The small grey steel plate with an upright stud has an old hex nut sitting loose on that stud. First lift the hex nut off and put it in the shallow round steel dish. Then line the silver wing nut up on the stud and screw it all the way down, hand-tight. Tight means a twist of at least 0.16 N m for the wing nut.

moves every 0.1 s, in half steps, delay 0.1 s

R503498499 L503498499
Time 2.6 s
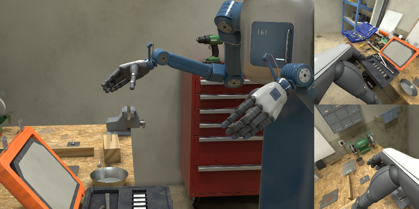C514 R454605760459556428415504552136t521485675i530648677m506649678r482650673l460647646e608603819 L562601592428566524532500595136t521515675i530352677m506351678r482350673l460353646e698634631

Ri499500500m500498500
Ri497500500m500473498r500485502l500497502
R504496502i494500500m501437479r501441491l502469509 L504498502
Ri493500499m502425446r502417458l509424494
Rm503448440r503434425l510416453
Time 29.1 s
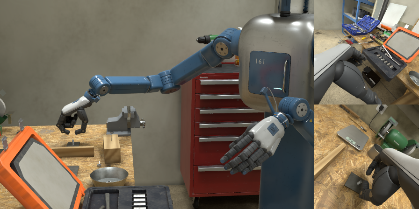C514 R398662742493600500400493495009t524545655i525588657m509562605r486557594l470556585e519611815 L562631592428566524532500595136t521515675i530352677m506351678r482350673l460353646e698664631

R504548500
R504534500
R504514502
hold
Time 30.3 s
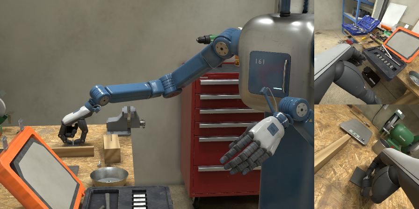C514 R398673741493600500400493495000t524551655i526580657m509562605r486557594l470556585e521616813 L562631592428566524532500595136t521515675i530352677m506351678r482350673l460353646e698664631

Rt500504500i500495500
Rt500504500i500500499
Rt501502498i501496497m500500499r500500499l500500499
R502498501t501506496i501492495m500500496r500500496l500500496
Rt501509495i502488494m500499495l501500496
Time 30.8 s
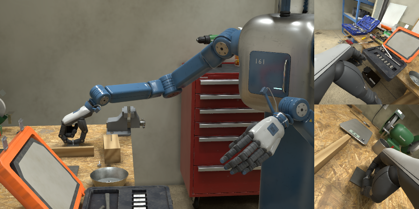C514 R398673741493600500400493495000t525553655i526579657m509562605r486557593l470556584e521616813 L562631592428566524532500595136t521515675i530352677m506351678r482350673l460353646e698664631

Ri502490495m500500495r500500496l501501496
Rm500500495r500500496l501501496
Rm500500496r500500496
Rm500500496r499501496l500501497
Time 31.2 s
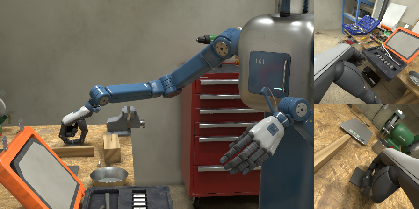C514 R398673742493600500400493495000t524554654i527577656m509562597r486557587l470557578e521616813 L562631592428566524532500595136t521515675i530352677m506351678r482350673l460353646e698664631

Rm500500496r499501496l500501497
Rt501510495m500500496r500501496l500501497
R503494499m500500496r500501497l500501497
R503490499
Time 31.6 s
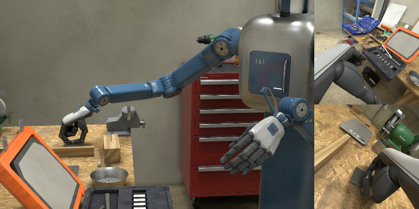C514 R398673742493600500400493495000t524554654i527577656m509562593r486558583l469558575e521616813 L562631592428566524532500595136t521515675i530352677m506351678r482350673l460353646e698664631

R502486501m500502498r499502498l500501498
R502482501
R502478501e492488503
R503480499t502509496m500501499r500502499e492488503
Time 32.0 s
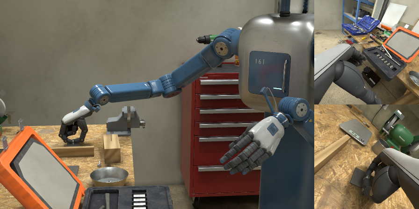C514 R398672741493600500400493495000t524554654i527577656m509564590r486559580l469559572e521615813 L562631592428566524532500595136t521515675i530352677m506351678r482350673l460353646e698664631

R502482501
hold
R502492501
hold
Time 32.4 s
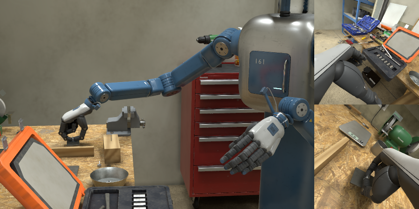C514 R398670741493600500400493495000t524554654i527577657m509564589r486561579l469559572e520614814 L562631592428566524532500595136t521515675i530352677m506351678r482350673l460353646e698664631

R503492499
R505480494
R508464486500498500500
R512450475500496500500
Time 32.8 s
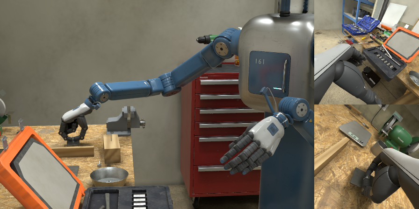C514 R398669741493600500400493495000t524554654i527577657m509564589r486561579l469559572e520613814 L562631592428566524532500595136t521515675i530352677m506351678r482350673l460353646e698664631

R517444464500496500500
R522442446500494500500
R526446433500492500500
R531458422500492500500e466484482
